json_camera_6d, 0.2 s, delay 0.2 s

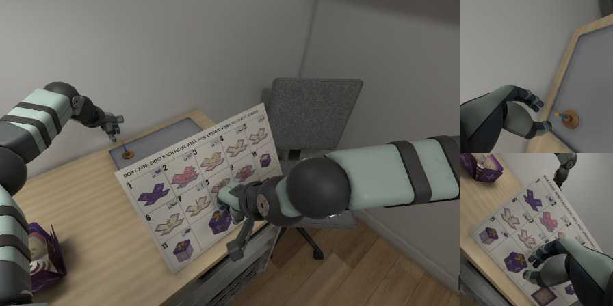R 3 138 479, 0 69 73, -62 -57 54, 14, tips 12 26 105, 20 53 105, 5 53 105, -8 34 55. L -399 -63 756, 0 70 72, 24 70 -68, 27, tips 12 -19 105, 20 -58 106, 6 -59 106, -8 -34 55. Base. Camera 613, 0 -70 -72
{"right": {"position": [0.003, 0.138, 0.479], "rotation": [-0.785, 0.449, -0.426, -0.619, -0.569, 0.540], "gripper": 0.014, "thumb": [0.012, 0.026, 0.105], "index": [0.020, 0.053, 0.105], "middle": [0.005, 0.053, 0.105], "ring": [-0.008, 0.034, 0.055]}, "left": {"position": [-0.399, -0.063, 0.756], "rotation": [0.972, -0.172, 0.161, 0.236, 0.697, -0.678], "gripper": 0.027, "thumb": [0.012, -0.019, 0.105], "index": [0.020, -0.058, 0.106], "middle": [0.006, -0.059, 0.106], "ring": [-0.008, -0.034, 0.055]}, "base": [0.000, 0.000, 0.000]}

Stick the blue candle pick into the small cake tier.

{"right": {"position": [0.004, 0.138, 0.480], "rotation": [-0.785, 0.448, -0.428, -0.619, -0.570, 0.541], "gripper": 0.014, "thumb": [0.012, 0.025, 0.104], "index": [0.019, 0.053, 0.105], "middle": [0.005, 0.052, 0.105], "ring": [-0.008, 0.034, 0.055]}, "left": {"position": [-0.392, -0.047, 0.779], "rotation": [0.972, -0.171, 0.162, 0.236, 0.696, -0.678], "gripper": 0.019, "thumb": [0.012, -0.024, 0.104], "index": [0.020, -0.054, 0.104], "middle": [0.006, -0.055, 0.105], "ring": [-0.008, -0.034, 0.055]}, "base": [0.000, 0.000, -0.001]}
